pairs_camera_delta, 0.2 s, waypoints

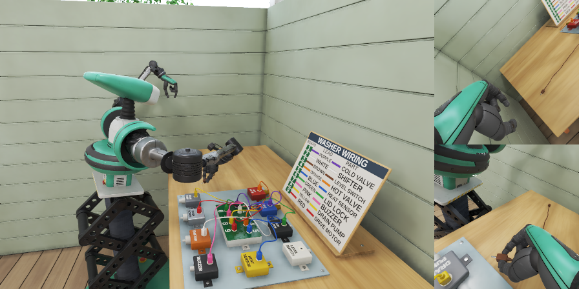R -52 161 1172, -31 94 12, -51 -27 82, 4, tips 15 32 124, 16 57 125, 6 45 64, -10 41 57, -22 41 52. L -298 -317 1629, 0 95 31, -100 0 2, 16, tips 15 -25 124, 16 -68 125, 7 -43 74, -10 -40 65, -21 -39 60. Base. Camera 594, 0 -95 -32

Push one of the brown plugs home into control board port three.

R: position x=+10 y=-9 z=-20 rotation rx=+2.7 ry=+14.3 rz=-1.7 grip=-4 thumb thumb_x=+2 thumb_y=+8 thumb_z=-1 index index_x=+1 index_y=-7 index_z=-2 middle middle_x=+0 middle_y=+0 middle_z=-1 ring ring_x=+0 ring_y=+2 ring_z=-1 little little_x=+0 little_y=+0 little_z=+0 | L: position x=+0 y=+0 z=+0 rotation rx=+0.1 ry=+0.0 rz=+0.0 grip=-1 thumb thumb_x=+0 thumb_y=-1 thumb_z=+0 index index_x=+0 index_y=+0 index_z=+0 middle middle_x=+0 middle_y=+0 middle_z=+0 ring ring_x=+0 ring_y=+0 ring_z=+0 little little_x=+0 little_y=+0 little_z=+0 | base forward=+0 left=+0 turn_left=+0.0
